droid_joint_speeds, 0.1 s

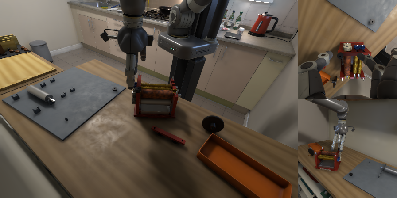R joints -82 51 -78 103 27 86 91, 520 257 194, 0 -1 -100, -58 -81 1, 76, tips 0 -58 176, 30 125 157, 0 41 178, -30 125 157. Torso joints 791. Base. Camera 745 682 480, -45 -62 -65, -84 54 7

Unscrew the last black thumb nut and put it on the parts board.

[-0.13, 0.22, -0.12, -0.11, 0.13, 0.20, 0.70, 0.63, 0.000, 0.021, 0.000, 0.000, 0.000, 0.000, 0.000, -0.030, 0.001, 0.000, 0.000, 0.000, 0.000, 0.000, 0.000, 0.00]
